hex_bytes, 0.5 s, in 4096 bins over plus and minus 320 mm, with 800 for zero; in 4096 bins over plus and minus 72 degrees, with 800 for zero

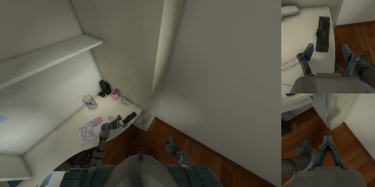R 211 907 211, -30 71 64, 91 0 42, 0. L -172 937 403, 53 67 52, 71 -1 -71, 84. Base. Head 0 50. Camera 1028, 0 77 64, 100 0 0

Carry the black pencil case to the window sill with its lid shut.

800802801800800800FFF85E77596C7E17F881C208800800800800800
